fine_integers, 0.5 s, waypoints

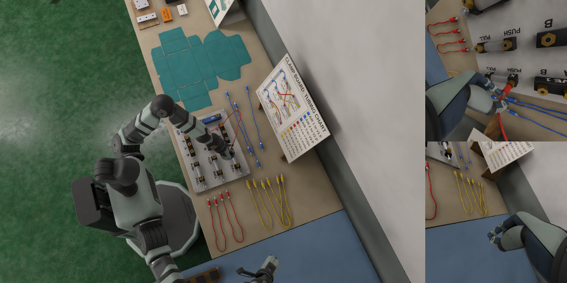R 468 -449 990, 1 0 -100, 87 49 1, 0, tips 9 38 102, 17 42 105, 5 37 57, -8 35 50. L 522 89 894, 69 31 -65, 25 75 62, 8, tips 12 -21 104, 14 -47 102, 6 -37 62, -9 -34 56. Base. Camera 317 -376 2408, 8 33 -94, 94 -34 -4
46847,-44915,98989,15830,27011,95,0,907,3767,10197,1667,4220,10546,548,3686,5662,-847,3499,5048,52199,8856,89438,6245,22985,6906,793,1248,-2123,10430,1403,-4655,10184,553,-3698,6200,-853,-3414,5555,0,0,0

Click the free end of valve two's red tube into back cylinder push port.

47004,-44896,98962,15839,27020,77,0,1138,3819,10211,1647,4175,10520,532,3687,5651,-846,3511,5020,52158,9299,88023,6332,23119,6970,2406,1235,-2131,10427,1102,-7970,10575,550,-3701,6213,-854,-3412,5468,-11,-35,0
